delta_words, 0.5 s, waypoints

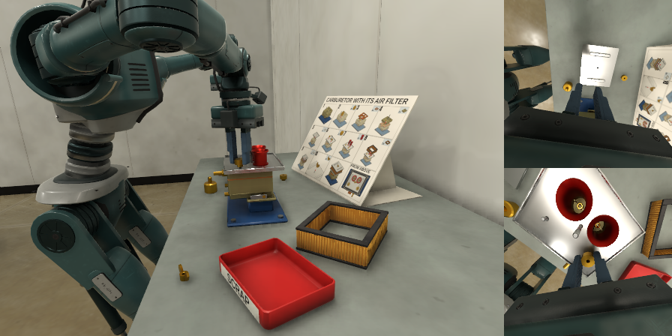R -36 148 664, 0 100 1, 89 0 -46, 22. L -73 63 979, 0 100 0, 100 0 -4, 22. Base. Camera 295, -1 25 97, 100 5 0

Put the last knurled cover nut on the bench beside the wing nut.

R left 2 up 31 near 10 cw 1 close 7 L right 10 near 45 ccw 1 B500500500
